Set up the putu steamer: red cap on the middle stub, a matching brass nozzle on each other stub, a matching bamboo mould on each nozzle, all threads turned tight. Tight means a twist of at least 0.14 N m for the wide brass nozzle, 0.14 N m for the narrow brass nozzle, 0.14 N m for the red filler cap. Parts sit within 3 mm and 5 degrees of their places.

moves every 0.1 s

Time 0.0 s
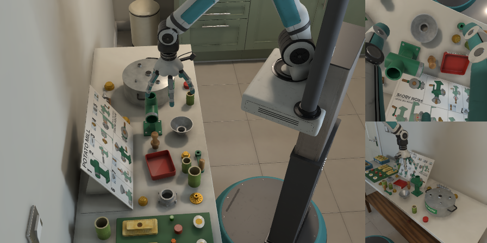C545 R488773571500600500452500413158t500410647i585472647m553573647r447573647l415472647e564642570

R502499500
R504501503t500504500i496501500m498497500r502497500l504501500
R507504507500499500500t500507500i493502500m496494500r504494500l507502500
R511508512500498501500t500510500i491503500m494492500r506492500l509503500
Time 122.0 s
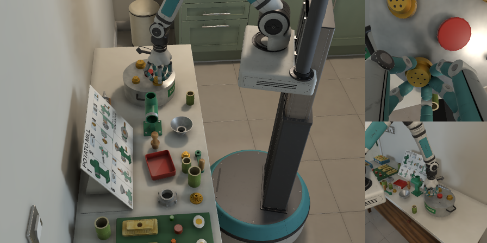C545 R475811633497600495597504525028t500463646i521494646m508509646r491514647l471492646e526660627

R501501498499513500500
hold
hold
Rt500495500i502499500m501502500r499502500l498499500
Rt500496500
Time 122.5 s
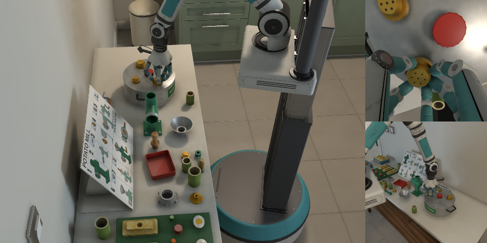C545 R475811633497600495598504520028t500463646i521494646m508510646r491514647l471492646e526659627

Rt500496500
R501500500t500497500i502499500m501502500r498501500l498499500
Rt500499500i502499500m502501500r497501500
Rr496500500l498499500
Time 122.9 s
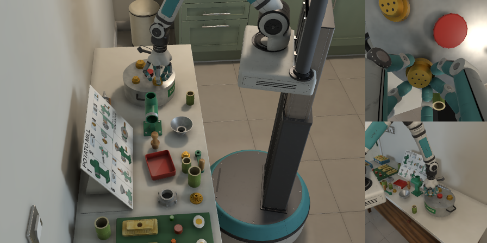C545 R475811633497600494598504520034t500458646i524493646m509511645r491516646l468491646e526659627

Rt500501500i502499500m502501500r496501501l498499500
Ri503499500m501502500r499502501l498499500
R501500501l497499500
Rm501502500
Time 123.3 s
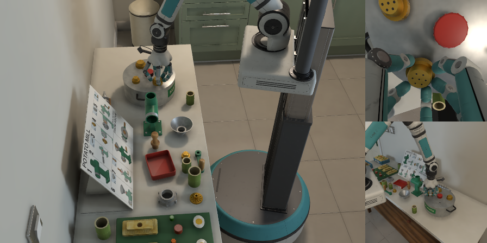C545 R475811632497600494598504520036t500459646i526492646m510513645r488517647l466490646e526660627

Rm501502500l497499500
Rm502502500
R501499501500498500500m502502501l499500500
R500496501502488499500
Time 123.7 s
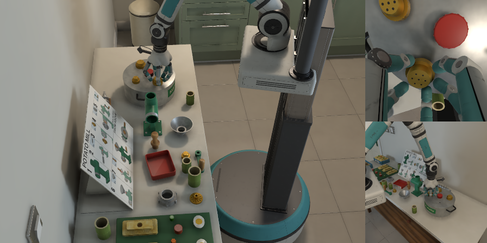C545 R475811633497600494598504521038t500459646i527492646m512515645r488517647l463490646e526660627

R499492502505477499500
R498489502505468499500t500499500m500501501l500499500
R498489502503464499500r499500500
R499492502501476500500i500499501
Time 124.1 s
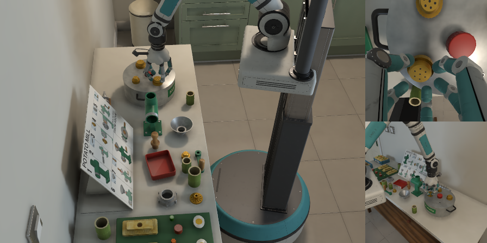C545 R474807633500600500577500564040t500458646i527492646m513516646r488517647l463489646e528658625

Rt500499501r499501500
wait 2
Rl500499501
hold
R502500501
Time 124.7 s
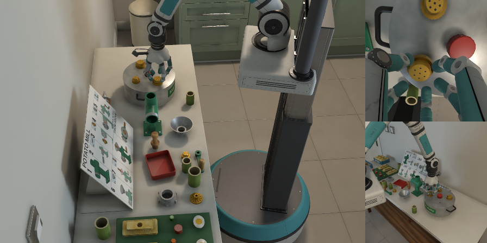C545 R474807634499600500575501566041t500457647i527491647m513516646r487518647l463488647e528658625

hold
hold
hold
R498499500501478500500t500506500i508498500m509513501r491511500l502501500
R496499500501456500500
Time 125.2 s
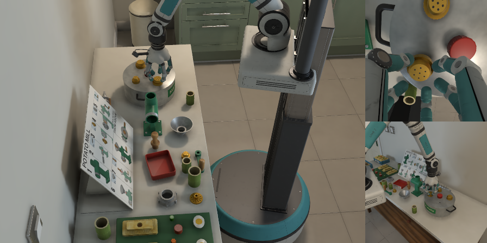C545 R474807634499600500572500569041t500458647i527491647m513517646r487518647l463488647e528658625

R496500500500449500500m507511500
R496500500500448500500
R497499499500448500500
R498498497500448500500
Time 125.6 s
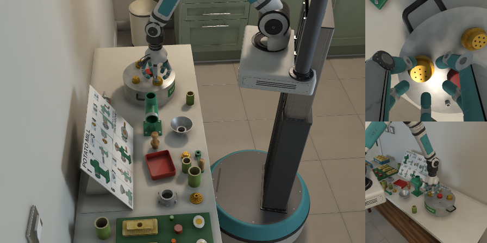C545 R472807633499600500503500600056t500463647i535489647m521529647r479529647l465489647e527659624

R498499497500448500500
R499499497500448500500
R500499497500448500500
R501499497500448500500
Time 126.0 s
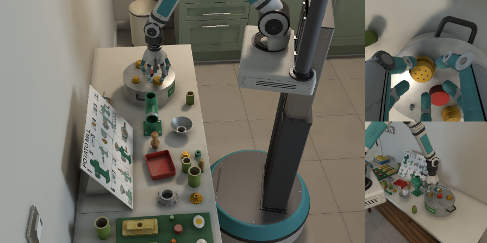C545 R471807632500600500425500566057t500463647i535489647m521529647r478529647l465489647e526659624

R502500497500448500500
R502502497500448500500
R503503498500448500500
R503503499500449500500
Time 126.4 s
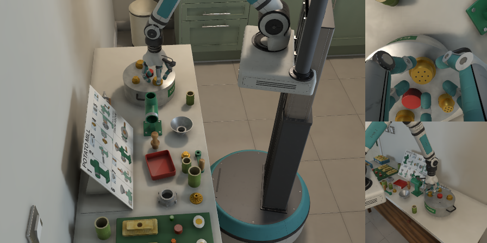C545 R471808630500600500400500503057t500463647i535489647m521529647r478529647l465489647e526659623

R504503499500449500500
R504503500500448500500
R504503501500448500500
R503504501500448500500
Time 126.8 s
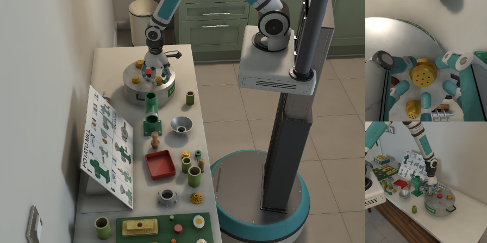C545 R472810630500600500434500425057t500463647i535489647m521529647r478529647l465489647e525660623

R503504501500448501500
R503503502500448501500
R503503503501448500500
R502503502501448500500
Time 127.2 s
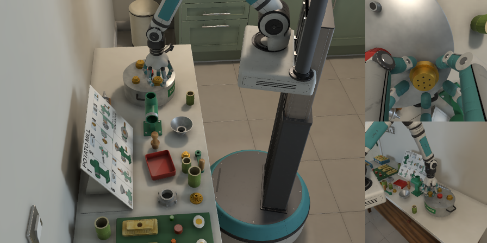C545 R473812630500600500506500400057t500463647i535489647m521529647r478529647l465489647e525661623

R501503501500448500500
R501503502500448500500
R500503502500448500500
R500503502500449500500
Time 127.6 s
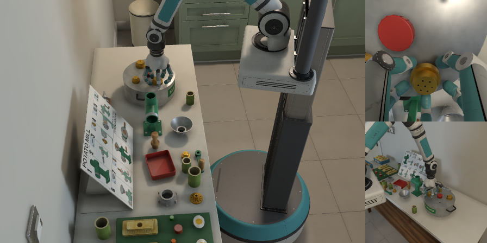C545 R473813631500600500568500427057t500463647i535489647m521529647r478529647l465489647e523662624

R500502501500462500500
R500500501500483501500
R501499500500496501500
hold
